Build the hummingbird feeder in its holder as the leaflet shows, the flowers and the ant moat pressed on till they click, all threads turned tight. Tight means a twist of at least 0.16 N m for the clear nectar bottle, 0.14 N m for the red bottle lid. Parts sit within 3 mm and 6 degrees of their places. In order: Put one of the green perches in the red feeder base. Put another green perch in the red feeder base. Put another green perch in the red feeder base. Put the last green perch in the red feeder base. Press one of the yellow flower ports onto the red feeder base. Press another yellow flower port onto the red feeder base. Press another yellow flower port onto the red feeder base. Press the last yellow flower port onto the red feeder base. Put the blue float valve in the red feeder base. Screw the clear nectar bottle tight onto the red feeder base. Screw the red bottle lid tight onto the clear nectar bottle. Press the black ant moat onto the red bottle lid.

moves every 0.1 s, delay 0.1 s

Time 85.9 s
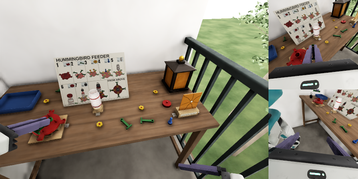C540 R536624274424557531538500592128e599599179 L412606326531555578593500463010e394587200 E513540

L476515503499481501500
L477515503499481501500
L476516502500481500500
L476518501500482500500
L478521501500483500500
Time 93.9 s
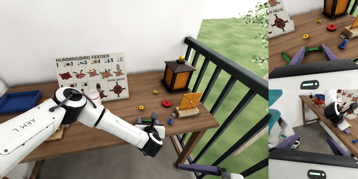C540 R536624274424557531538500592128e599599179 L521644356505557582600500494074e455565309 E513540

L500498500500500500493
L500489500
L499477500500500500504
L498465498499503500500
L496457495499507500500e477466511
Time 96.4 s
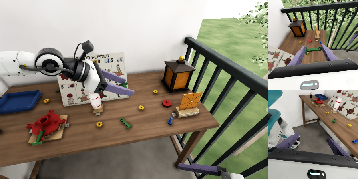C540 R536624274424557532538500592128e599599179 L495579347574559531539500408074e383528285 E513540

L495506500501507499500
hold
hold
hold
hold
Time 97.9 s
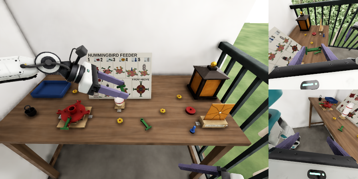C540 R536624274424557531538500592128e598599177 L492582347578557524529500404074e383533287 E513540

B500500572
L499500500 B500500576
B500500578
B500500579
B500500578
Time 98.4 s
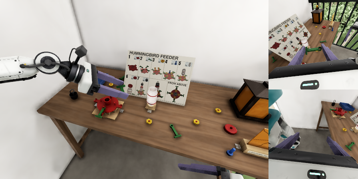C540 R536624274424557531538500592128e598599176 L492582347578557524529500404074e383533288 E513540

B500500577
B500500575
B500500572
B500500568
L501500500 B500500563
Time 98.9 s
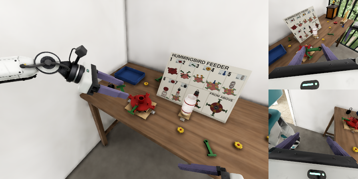C540 R536624274424557531538500592128e598599177 L492582347578557524529500404074e383533287 E513540

B500500556
B500500549
B500500541
B500500533
R501500500 L501500500 B500500525
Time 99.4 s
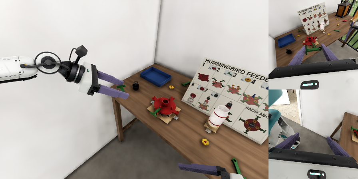C540 R536624274424557531538500592128e598599178 L492582347578557524529500404074e382533286 E513540

B500500516
L502500500
L501500500 B506500501
B518500500
B532500500
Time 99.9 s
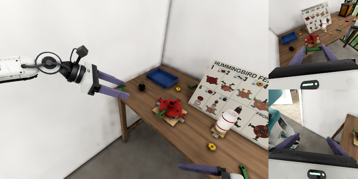C540 R536624274424557532538500592128e599599179 L493582347578557524529501404074e381533285 E513540

B544500500
B553500500
B558500501
B559500501
B558500500
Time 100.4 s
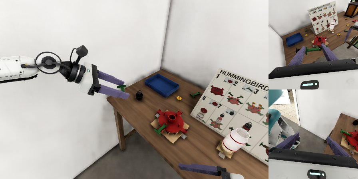C540 R536624274424557532538500592128e598599176 L493582347578557524529500404074e381533281 E513540

B553500500
B545500501
B535500501
B523500500
B509500499
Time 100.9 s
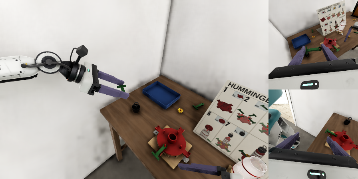C540 R536625274424557531538500592128e598599178 L493582347578557524529500404074e381533283 E513540

B501500494
B498500483
B499500470
L502501501 B500500457
R501500500 B501500447
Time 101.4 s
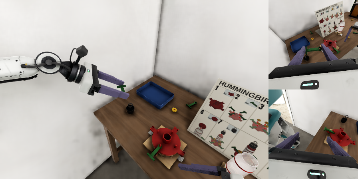C540 R536624274424557531538500592128e599599181 L493582347578557524529500404074e380533283 E513540

L501500500 B501500439
B501500433
B500500428
B500500427
B500500428
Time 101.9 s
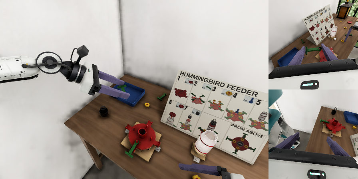C540 R537624274424557532538500592128e600599182 L493582347578557524529500404074e380533282 E513540

L500500500 B500500432
R500500500 B500500437
B500500445
B500500455
B500500467
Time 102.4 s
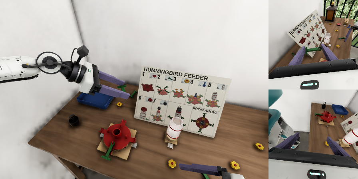C540 R537624274424557532538500592128e599599181 L493582347578557524529500404074e380533283 E513540

L499500500 B500500480
R499500500 L498500500500500499500 B500500492
hold
hold
hold
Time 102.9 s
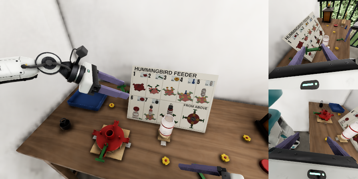C540 R536624274424557532538500592128e599599179 L493582347579557524529500404074e382533285 E513540

hold
E492502
E471507
E447512
E435515
E445513
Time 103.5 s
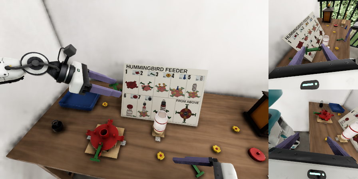C542 R532624277421557524529500596128e603598189 L481582346576557532539500408074e376533272 E507541

hold
hold
hold
hold
hold
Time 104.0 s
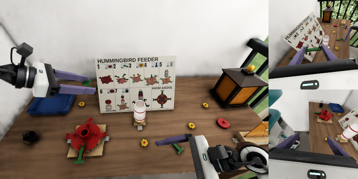C544 R522623282418557508510500600128e609597210 L459581340568557546556500417074e370532248 E496544

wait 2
R505502505500504500493 L498508498500503500500
R511504510500508500479 L496517497500507500500
R517506516500512500500 L492526495500511500500
R522508521500515500464 L491535493500515500500
R524509523500517500500 L490538492500516500500
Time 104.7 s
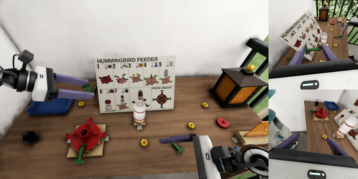C544 R526625286420557517521500598116e608596206 L457588338573557538547500412074e371536249 E496544

R524510523500517500484 L490538492500516500500
R525510522500517500500 L489539492501516500500
R526509522500517499485 L489539492501516500500
R525509522500517499500 L490539493500515501500e513515519
R524509521500517500493 L492538494500512501500e514514520
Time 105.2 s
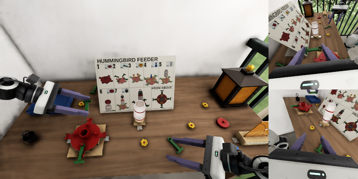C544 R540630299429557542551500586063e603596197 L451610334582556514517500402074e375547256 E496544

R520507517500514500500 L495531496500507501500
R514504511500509500500 L498523498500503501500
R508502506500505500500 L499512500
hold
hold
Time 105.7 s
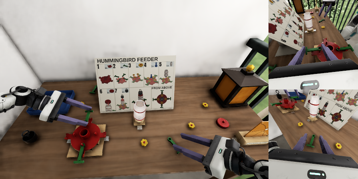C544 R550633307440557556568501573056e598598195 L449624332582557504505500400074e380554263 E496544

L500500500
hold
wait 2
L500505500
L500510500
L500511500
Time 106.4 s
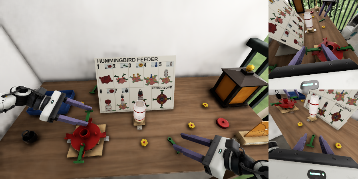C544 R550633307440557556569500573056e598598195 L449625332582557504505500400074e380554263 E496544

L500510500
L500511500
L500510501
hold
L500502500
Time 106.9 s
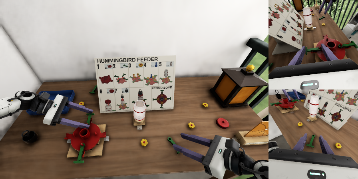C544 R550633307440557556569500573056e598598194 L449631332582557504505500400074e382557264 E496544

hold
hold
R495510505500500500477 L500501500500500500510
R490519509500500500469e488510508
R490521510
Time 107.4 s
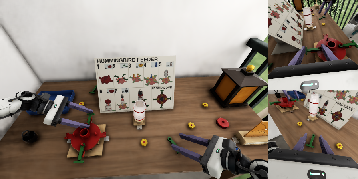C544 R548636308440557556568500573056e597599195 L449631332582557504505500400074e382558264 E496544

R492519507
R496511503
R499503501500500499472 L499499500
L495489500
R500500500500500500500 L489480503501498499497
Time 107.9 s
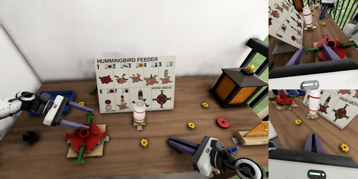C544 R545643311440558556568500573011e593602198 L448631332582557504505500400084e382558264 E496544

L485479516501493496500
L485483530501488492493
L485490537501485490500
L487495538502484491489
L489498539503483492500
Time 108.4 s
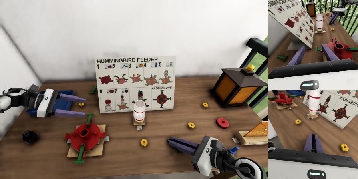C544 R545643311440557556568500573011e593602198 L440622346586547521524500403073e381558263 E496544

R500498500 L490499538502482493497
R500488500 L492501537502482496500
R497478500500499500500 L493503536502481498497e502505501
R480475501500495500500 L495505533501481499500
R461478502500490500500 L497506531499481501497
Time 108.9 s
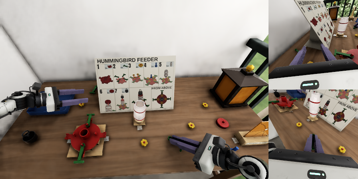C544 R544636311440558555567500574011e595602199 L435623366577538551555500417067e384564264 E496544

R450483503500486500500 L498507530498481502500
R447487503500485501500e492515538 L499508529498481502500
R446490502500485501500e487515540 L499509527498481503500
R445490502500485500500e484513542 L499509525497481503496
R446490502500485500500e481511544 L500509525496482503500
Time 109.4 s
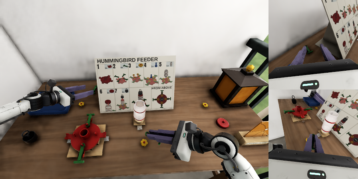C544 R515628312427558537546500589011e592609217 L435627382553543574581500442060e386565266 E496544

R447490502500485500500e478508545 L500510525496482503497
R447489502500485501500e475505544 L500509524496481502500
R446489502500485501500e471502544 L500509523496482502500
R447490502500485500500e469498543 L499507519496486502500
R448490502500485500500e467494541 L499505513497490501500
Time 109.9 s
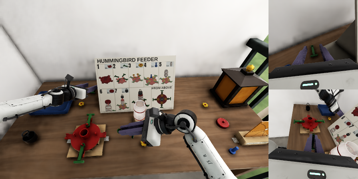C544 R485622313419557515518500598011e578613242 L435632395524550583596500472057e395560277 E496544

R448491501500486500500e466491538 L499502506499494500500
R452495501500487500500e468490533
R469506501500492501500e479494517
R487516501500497501500e492499502
R498513501e499502497
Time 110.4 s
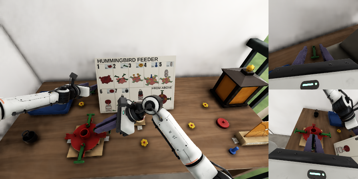C544 R462622314418558496495501600011e561608261 L435633398518552584598500479057e400558281 E496544

R501505500
hold
hold
hold
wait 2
R499505500
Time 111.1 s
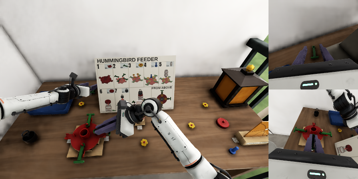C544 R462624314418557496496500600011e561609260 L435633398518552584598500479057e400558282 E496544

R498510499
R498511499
R500511500
R500511500
R500510500
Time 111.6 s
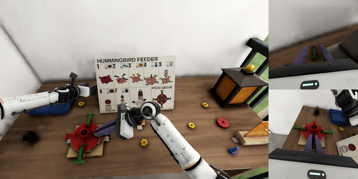C544 R461629314418557496496500600011e561609259 L435633398518552584598500479057e400558282 E496544

R500506500501500499500
R500502500
hold
hold
R500501500500500500516 L502510507500500500476
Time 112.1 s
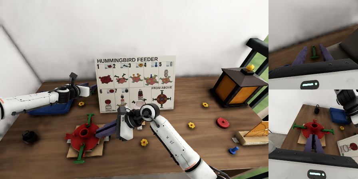C544 R461631314418558497496499600011e561609258 L435633398518552584598500479057e400558282 E496544

L503519513500500500468
L503522513
L501519510
L501511504
R501498500 L500503501500499500475
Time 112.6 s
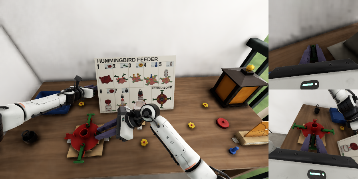C544 R461632314418558497496500600027e562609258 L436642403518552583598500479025e410567284 E496544

R506489500
R514480500500501500503
R529480498500504500500e517502492
R542485495500507500504e526505480
R550492493499509500500e534505473
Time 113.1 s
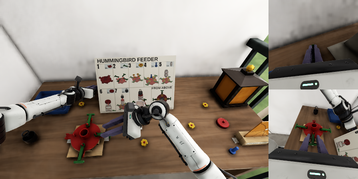C544 R471624313418558501500499600034e566610257 L436642403518552584598500480010e411568284 E496544

R553496492499510499503e536504469
R554497492500510499500e536501465
R554498492500511500504e535497464 L500498500
R554499494499511500500e534494463 L500488500
R555500496499511499503e530491464 L500478496500502500500
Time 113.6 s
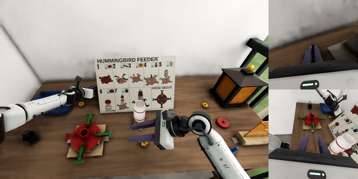C544 R501622309421559517521500598041e586611239 L436641403518552584598500480010e411568284 E496544

R556501499500511499500e527489465 L498478480500508500500
R555503502500512499504e524488467 L498481463500514500500
R555504506499512499500e519488470 L499485454501518500500
R555506510499512500504e514489475 L500490451501519499500
R555508514500513500500e510491480 L499493451501520499500
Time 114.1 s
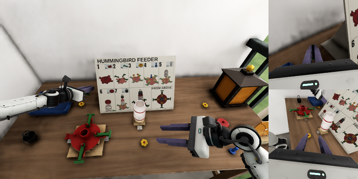C544 R532623310427560533542500591052e600605220 L435631387535551579591500459010e392558275 E496544

R554510517500513499504e507493486 L499494451500520500500
R553511520500513499500e505495493 L499494451500520500500
R552512523499513499504e503497499 L499493453500520499500
R551513524499513499500e503499503 L499493454500520499500
R549512523500512499500e503499504 L499493454500520500500
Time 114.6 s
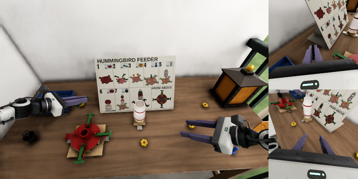C544 R561629321438561549563501578060e604602214 L435627360561550561571500430010e377555258 E496544

R540510518500510499500e502500504 L499492455500520500500
R529507513500508499500e501500504 L499492457500519500500
R515503507 L499492457499519500500
R504501502500501499503 L499492458499520501500
L498492458500520501500e496491494
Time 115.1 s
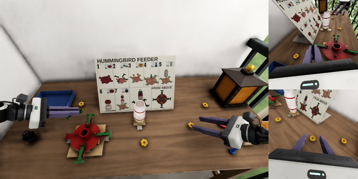C544 R578632328446561557573500569060e605601216 L434622336578551536542500409010e371551248 E496544

L498492459500520500500
L498494459499519500500
L498498462499518501500
L498508474500513500500
L499517488500506500500
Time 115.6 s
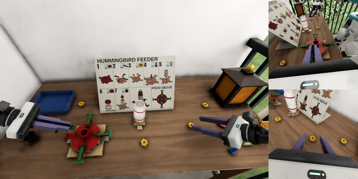C544 R578632328446562557573500569063e605601216 L433620314585552507508501400010e370548244 E496544

L500513496
hold
hold
hold
L500501500
hold
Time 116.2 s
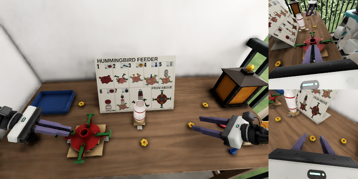C544 R577632328446562557573500569063e605601216 L433624312585552505505500400010e370549246 E496544

hold
hold
L500504501
L500509501499501500500
L500511500
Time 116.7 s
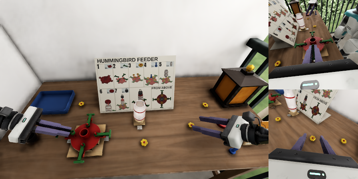C544 R577632328446562557573500569063e605601216 L433625313585552504505500400010e370550246 E496544

L500512500
L500511500
L499510500
L500506500
L500502500
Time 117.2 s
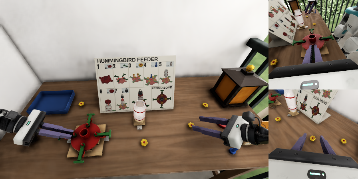C544 R577632328446562557573500569063e605601216 L433631312585552503504499400010e372553249 E496544

hold
hold
R498505503500500500493 L500500500500500500516
R495511505500500500485
R493516507
R493518508500501500480
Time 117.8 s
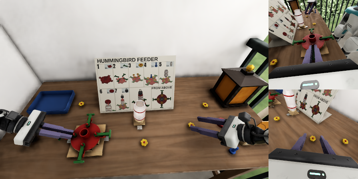C544 R576636330446562557573500569063e605602217 L433631312585552503504499400017e372553249 E496544

R494516507
R496513505500500500500 L499499500
R498507502 L495491500
R499502500500500500460 L492481501
R500500499500500500460 L495471507500498501500e495484495
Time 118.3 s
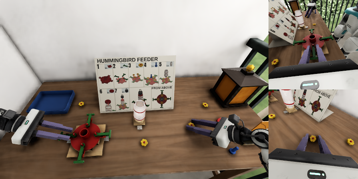C544 R574642333446561557573500569032e602604219 L432629313585552504505499400026e372552248 E496544

R500500500500500500490 L501463514500496501500
R501500500500500500490 L507461521500495501500
R500500500500500500490 L511461525500495502500
L513461526500494502500
L514461526500493502500
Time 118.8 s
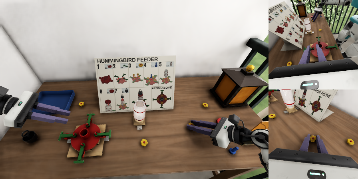C544 R574642332446561557573500569029e602604219 L434608323583555511513500401026e370545246 E496544

L514462526500494502500
R500498500 L513463525500494501500
R500488500 L511471520500495501500
R497477499 L507480514500497501500e502490507
R482472493500496500500e503498500 L503489507500498500500
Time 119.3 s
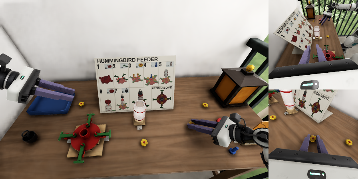C544 R573639332446561558573500568029e603604219 L441590335580557519523500403026e371539250 E496544

R466471487500492500500e501501500 L501497502
R456474483500491500500
R452478481500490500500
R451481480500489501500
R450480481500489501500
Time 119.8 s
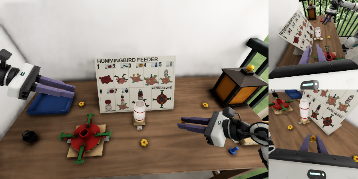C544 R552625324439562549562499579029e603603219 L442588337579557520525500403026e371537251 E496544

R450481482500490501500e493506513
R450482482499490501500e490508517
R449484484500489500500e488508522
R447487486500489500500
R446490488500490501500
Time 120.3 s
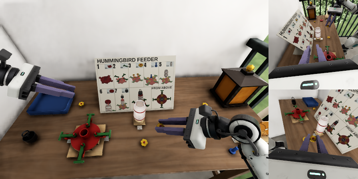C544 R524615314430562536545500589029e599606227 L441588336579557520525500403026e371537251 E496544

R446492491500490501500
R446494493500490500500e470508531
R445496495500490500500e466507530
R445499497500490501500e465504529
R446501499500491500500e465502527
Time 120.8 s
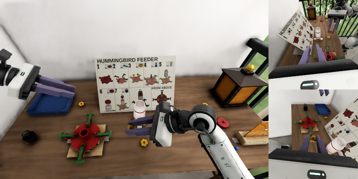C544 R493612310424562521527500596029e585610244 L442588336579557520525500403026e371537251 E496544

R446503501500491500500e464499525
R446505502500491501500e463497524
R446506503500491501500e463495522
R446507504500492500500e463491521
R446507504500492500500e463488520
